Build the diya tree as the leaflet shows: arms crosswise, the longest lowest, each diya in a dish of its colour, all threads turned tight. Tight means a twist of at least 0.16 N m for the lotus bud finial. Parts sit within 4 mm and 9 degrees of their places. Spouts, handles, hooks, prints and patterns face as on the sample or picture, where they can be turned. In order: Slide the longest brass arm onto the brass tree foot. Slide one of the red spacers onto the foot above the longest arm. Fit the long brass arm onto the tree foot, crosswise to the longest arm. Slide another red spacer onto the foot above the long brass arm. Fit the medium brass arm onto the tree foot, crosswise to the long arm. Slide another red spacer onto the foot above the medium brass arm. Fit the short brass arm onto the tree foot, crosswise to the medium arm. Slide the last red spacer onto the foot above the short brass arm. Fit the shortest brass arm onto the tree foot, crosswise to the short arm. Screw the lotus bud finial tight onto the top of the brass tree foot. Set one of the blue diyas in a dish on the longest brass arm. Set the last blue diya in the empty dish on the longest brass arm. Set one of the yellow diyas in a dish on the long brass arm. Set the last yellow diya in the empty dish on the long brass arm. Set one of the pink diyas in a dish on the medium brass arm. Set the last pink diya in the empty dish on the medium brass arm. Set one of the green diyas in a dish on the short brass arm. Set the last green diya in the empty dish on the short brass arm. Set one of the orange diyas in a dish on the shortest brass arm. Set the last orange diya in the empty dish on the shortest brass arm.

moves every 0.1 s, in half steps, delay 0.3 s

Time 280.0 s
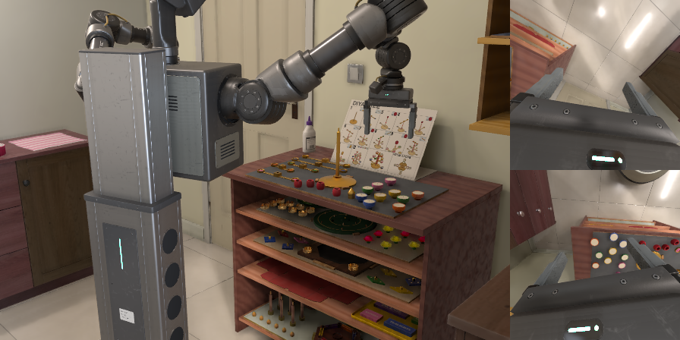C516 R592589624500600500412500547110e579502566 L420603768500600500412500547110e373519730

hold
B501500497
B502500488
B505500476
R502502499 B507500463
R503502497 L506500500 B509500453
B511499443
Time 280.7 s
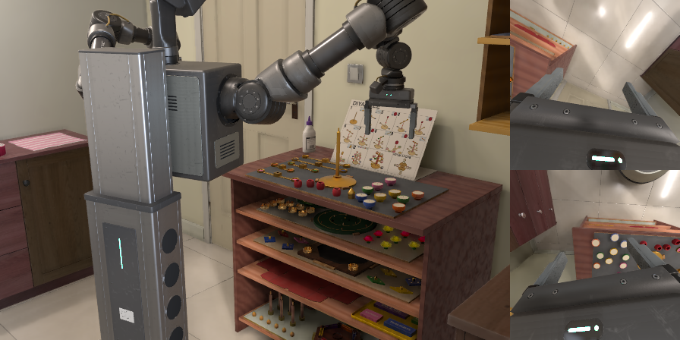C516 R593589620500600500413500550110e578502562 L425603770500600500413500550110e378519733

B513499435
R501500498 B515499427
R501500498 L502500501 B516499422
B516499420
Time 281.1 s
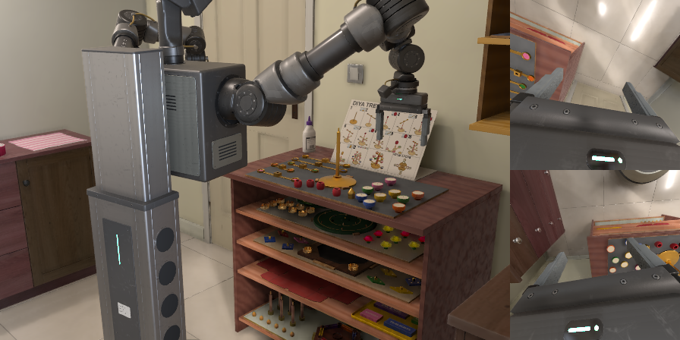C516 R597589599500600500422500563110e573502544 L455603773500600500422500563110e402519744

L502498499 B516499418
B516499419
B516499421
B515499425
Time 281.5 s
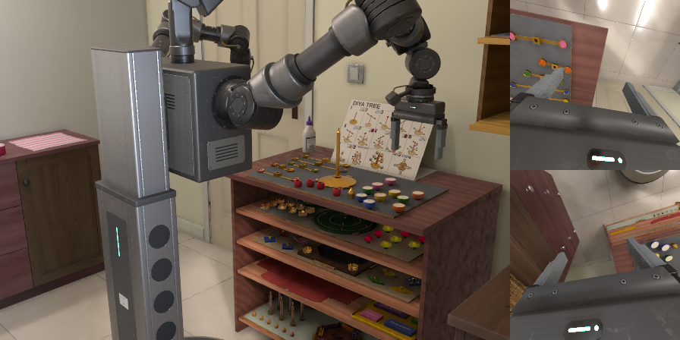C516 R597589568500600500439500579110e561502520 L499603770500600500439500579110e441519754

B514499432
L498500499 B512499440
L496500501 B510499449
B508499459
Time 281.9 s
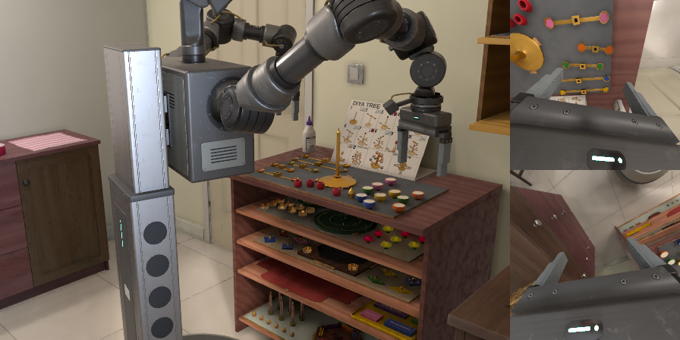C516 R591589540500600500457500590110e544502500 L538603758500600500457500590110e478519755

R499498502 B506500471
L497500503 B504500483
R501498504 L496500505
hold
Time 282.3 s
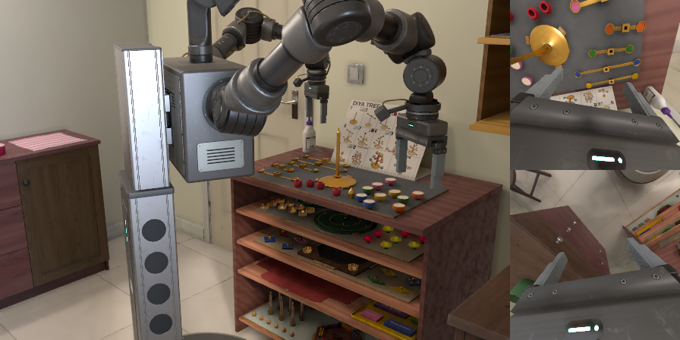C516 R584589524500600500469500595110e533502491 L559603748500600500469500595110e499519752

hold
R500500500
hold
L501500498
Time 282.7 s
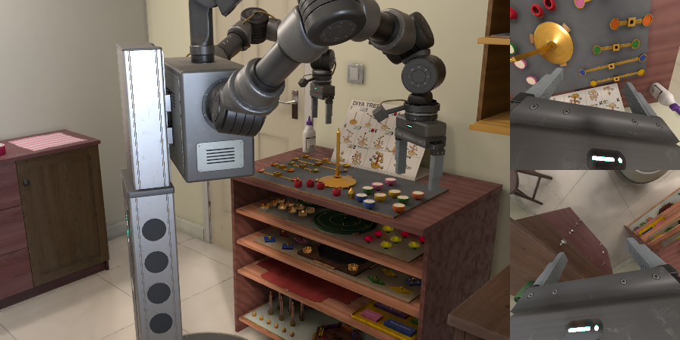C516 R583589523500600500470500595110e533502491 L560603747500600500470500595110e500519752

hold
hold
L500500500500518500460
L500500500500538500460
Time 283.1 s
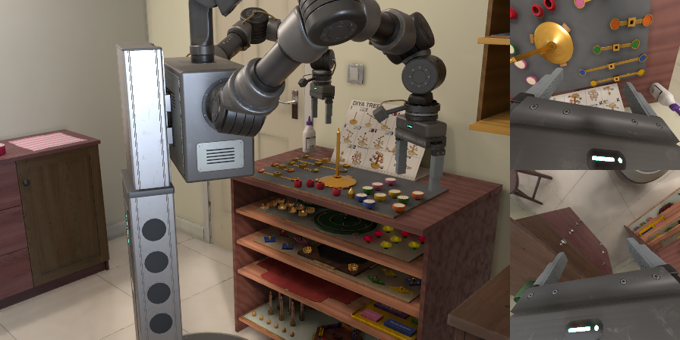C516 R584589523500600500470500595110e533502491 L560603747500600500470500595110e500519752

L500500500500570500460
L500498500500594500460
L500498500500610500460
L500500500500614500460
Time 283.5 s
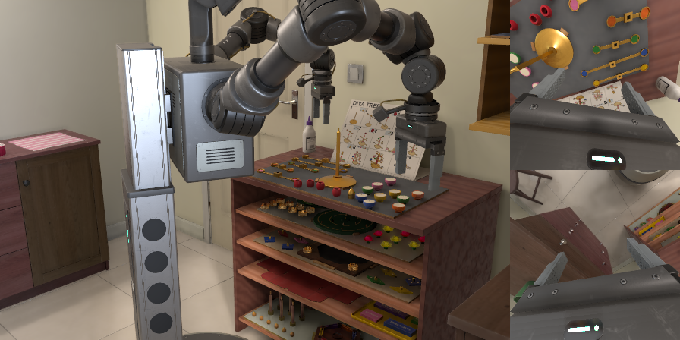C516 R584589523500600500470500595110e533502491 L560603747500600500493500600090e500518751

L498500499500614500470e499496498
L500500500500614500500e499504502
L500500500500612500500
L500500500500614500500e501504502
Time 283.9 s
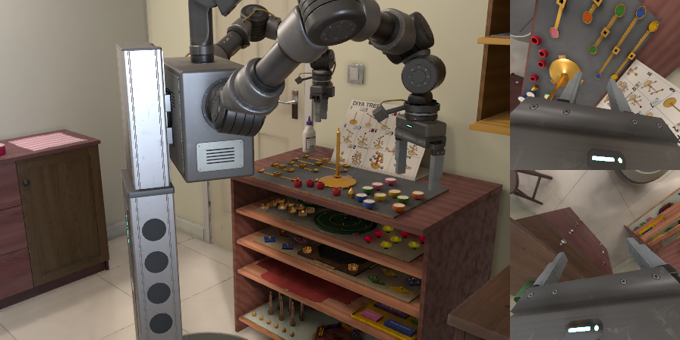C516 R583589523500600500470500595110e533502491 L560603747500600500563500578032e500516750

L500500500500614500500
L500500500500614500500
L500500500501614498500e498500501
L498500499501614498500
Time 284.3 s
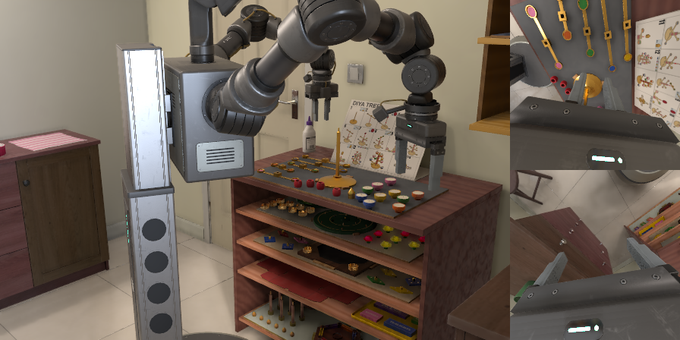C516 R583589523500600500470500595110e533502491 L560603747500600500599500513031e500517750

L498500501500614500500e498508506
L500500500500614500500
L502500501500614500500e502502501
L500500500500612500500
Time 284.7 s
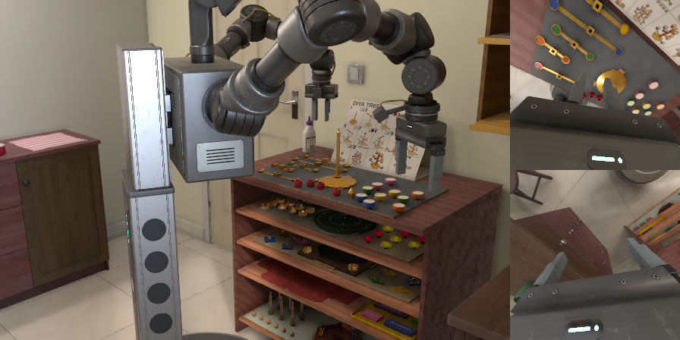C516 R583589523500600500470500595110e533502491 L560603747500600500581500441031e500517751

L500498500500614500500
L498498499500614500500e499502502
L500500500500614500500
L500502500500610500500e498508506
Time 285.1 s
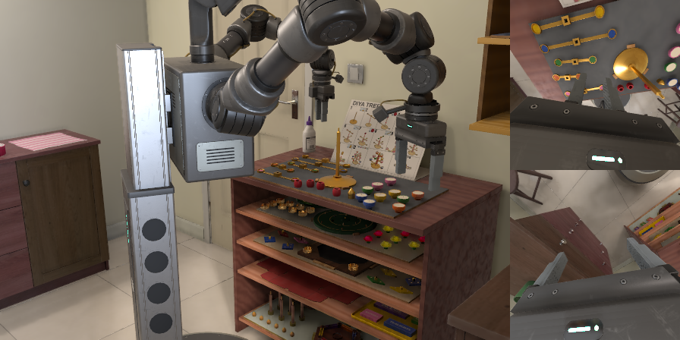C516 R584589523500600500470500595110e533502491 L560603747500600500517500401031e500516750

L500500500501600498500
L499502502499584498500
L500514506494552492500e484516518
L502530515487522486500e468542541
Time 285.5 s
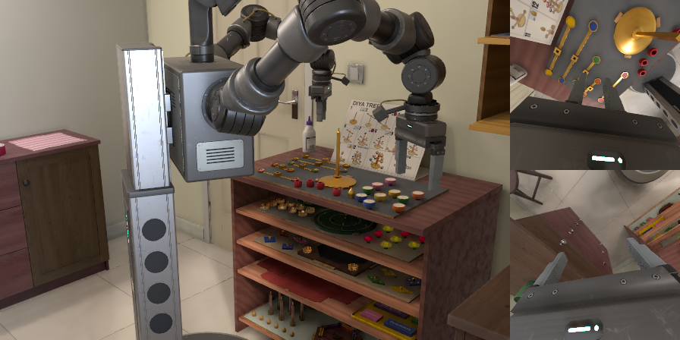C516 R584589523500600500470500595110e533502491 L560603747500600500447500415031e500517751

L502548523479504479500e449572562
L502556530474498474500e437586567
L501562532473498471500e430588563
L503562532473500471500e436582550
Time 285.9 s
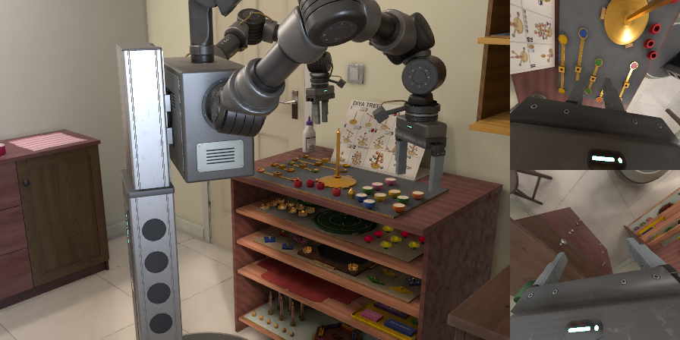C516 R584589523500600500470500595110e533502491 L561608749508599492428500430031e495523757

L504562530471500471500e439576541
L504562530471500471500
L502562530471500471500
L502564530471500471500
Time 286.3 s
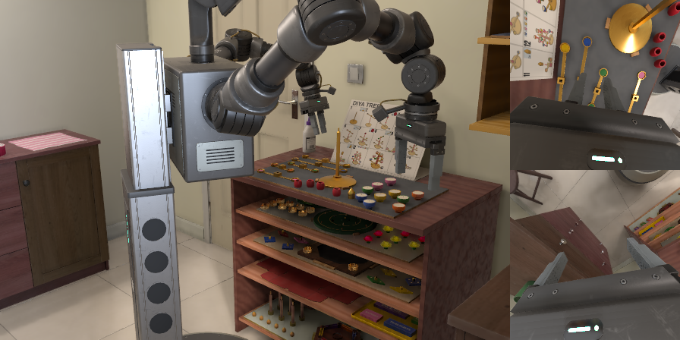C516 R583589523500600500470500595110e533502491 L561620755526593474429500430031e482540768

L504564530473498471500
L503564528476498474500
L502554521481500480500
L501544513487500488500
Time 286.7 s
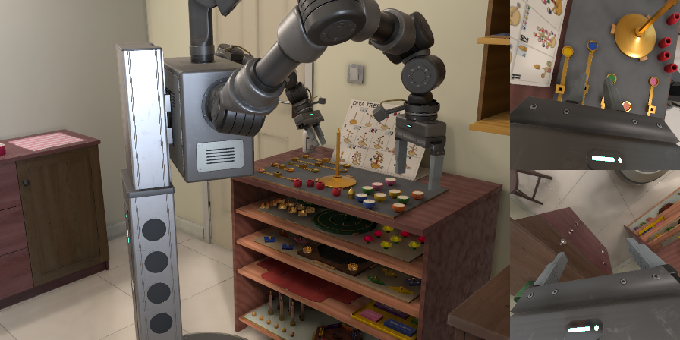C516 R583589523500600500470500595110e533502491 L562633761542580457429500430031e475553772

L501524504493500494500
hold
L501500498501500498500
hold
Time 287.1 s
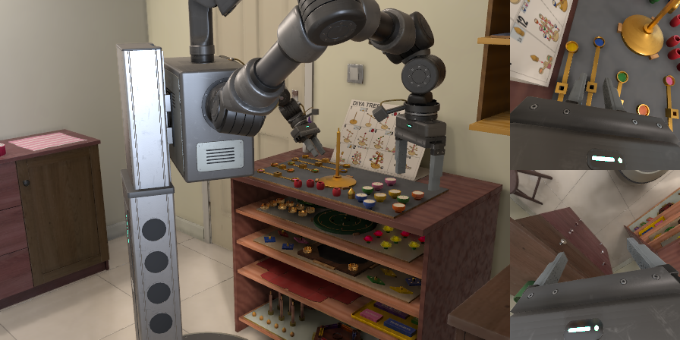C516 R584589524500600500470500595110e533502491 L562642765549571450429500429031e474562772

hold
L502514499
L502530499
L501540498
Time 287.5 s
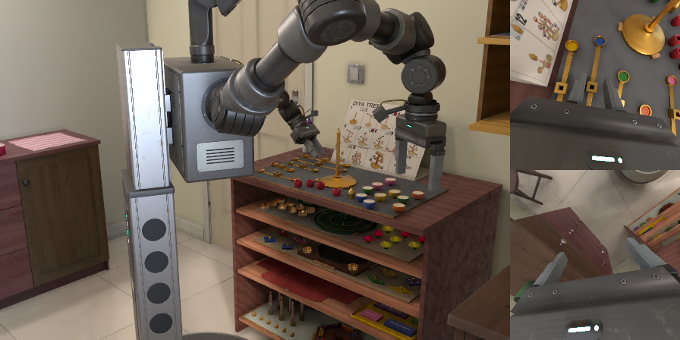C516 R583589523500600500470500595110e533502491 L562642764550571450429500429031e473562772

L500536500
L500522500
L500508500
hold
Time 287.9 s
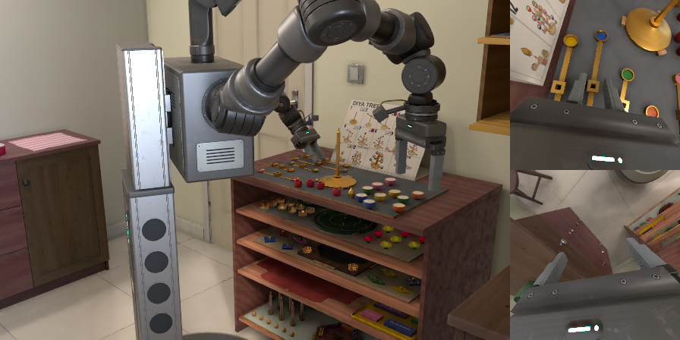C516 R584589523500600500470500595110e533502491 L562648764550571450429500430031e475565771

L500500500500500500484
hold
hold
hold
L500494500
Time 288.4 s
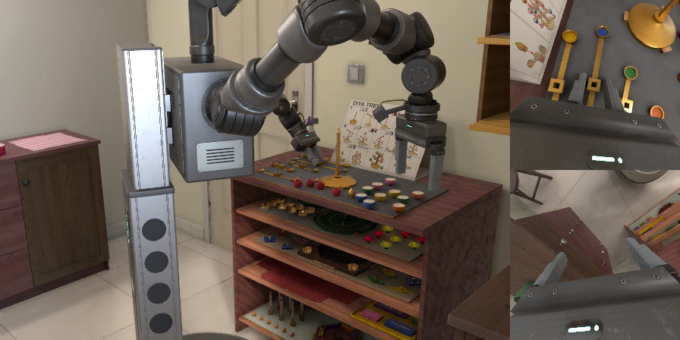C516 R583589523500600500470500595110e533502491 L562649764550571450429500430030e476566771

L502472494
L504446485500500500493
L510424463500500500504
L513414441
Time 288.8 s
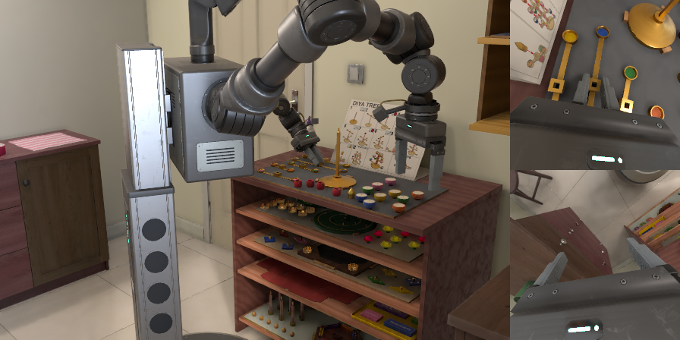C516 R584589523500600500470500595110e533502491 L562649764550571450429500430021e475565771

L517412426
L519416420
L521420419
L522420417e504462499
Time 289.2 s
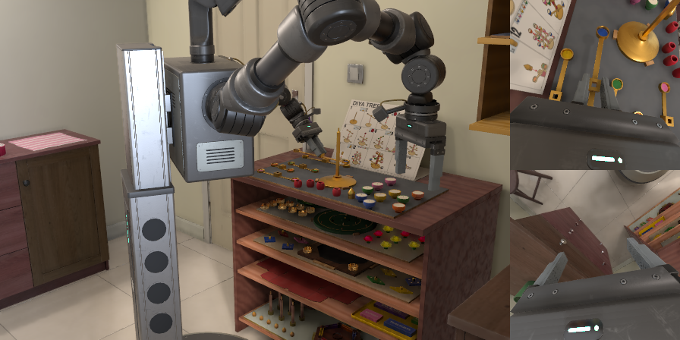C516 R583589523500600500470500595110e533502491 L564635756550571450429500429021e471558772

L520420416
L520420414
L520422414
L520424416
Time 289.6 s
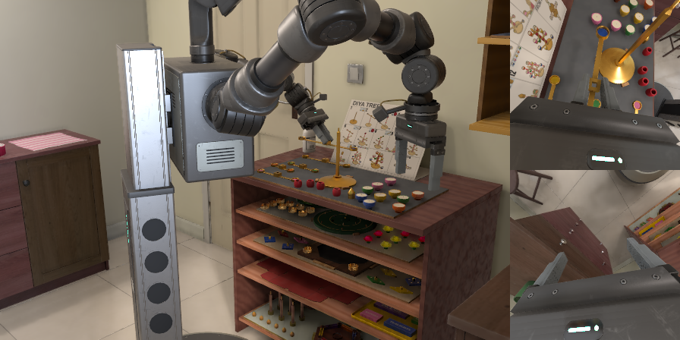C516 R584589523500600500470500595110e533501491 L568619740550571450429500429021e472551772

L515434417
L511444418
L503466430
L499486452
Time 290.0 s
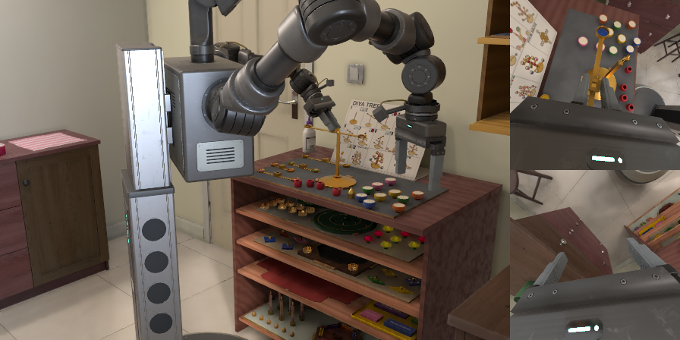C516 R584589523500600500470500595110e533502491 L572604724550571450429500429021e476545771

L497498474
hold
hold
hold
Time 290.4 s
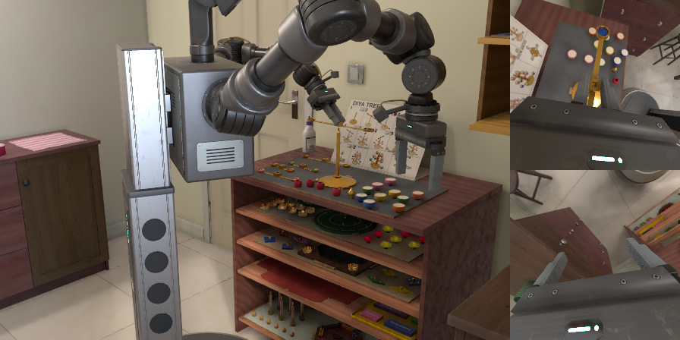C516 R584589523500600500470500595110e533502491 L573599712550571450429500429021e480543769

L500508500
L501518498
L501526498
L500528500
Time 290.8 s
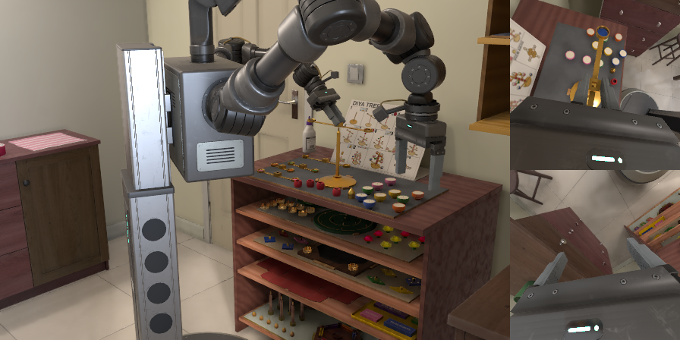C516 R583589523500600500470500595110e533502491 L573599711550571450429500429021e480544769

L498536499e502512501
L498546499e501516502
L499570498e508528500
L499588498
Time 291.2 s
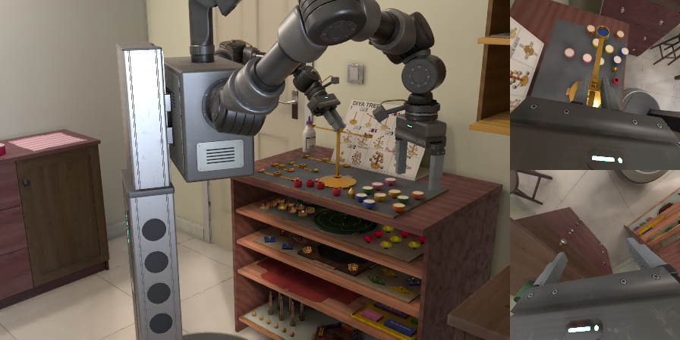C516 R583589523500600500470500595110e533502491 L573605711550571450429500429021e480546769

L498598499
L498600499
L498600499
L500596500
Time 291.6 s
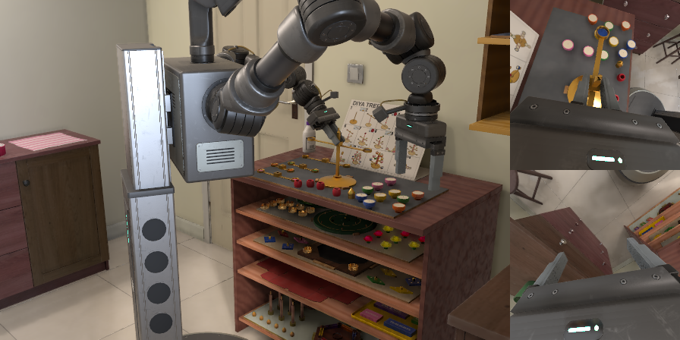C516 R584589523500600500470500595110e533502491 L573620711550571450429500429021e482553769

L499578498
L499556498
L499528498
hold
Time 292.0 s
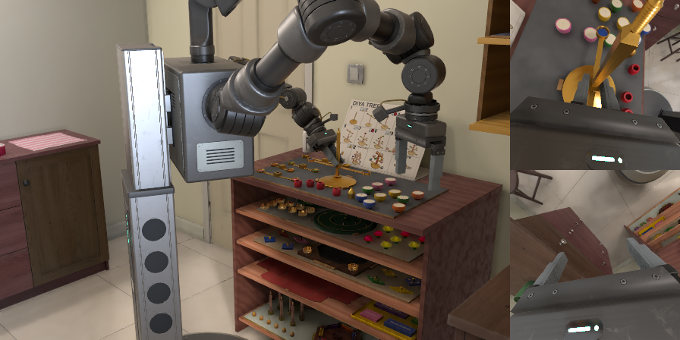C516 R584589523500600500470500595110e533502491 L573639711550571450429500430021e485563768

L498500499
hold
hold
L501500498500500500511
hold
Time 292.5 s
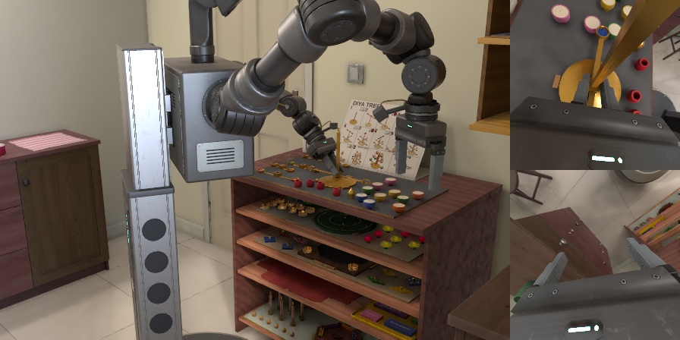C516 R584589523500600500470500595110e533502491 L573643711550571450429500429021e486565768

hold
hold
L499486502
L499464502e497474503
L495452503500498500500
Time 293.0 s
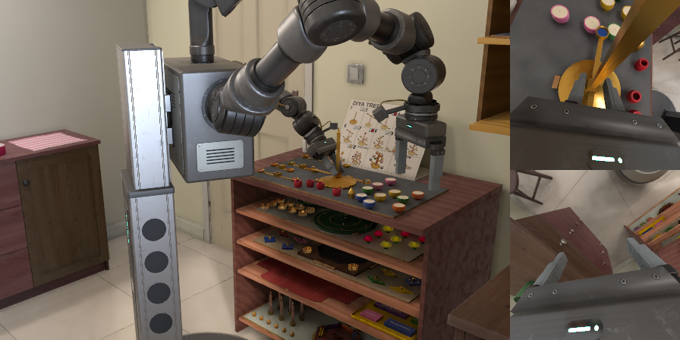C516 R583589523500600500470500595110e533502491 L573643711550571450429500429032e486565768

L490456507500496500500
L477474516500490500500
L461490526500484500500
L444508513500482500506
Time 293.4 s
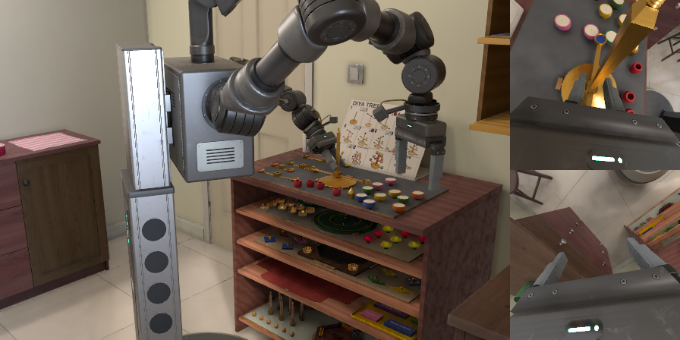C516 R583589523500600500470500595110e533502491 L572636711551571451430500429032e484561769

L432518483500480500500
L428522455500480500500
L425524441500480500500
L434524448500482500500
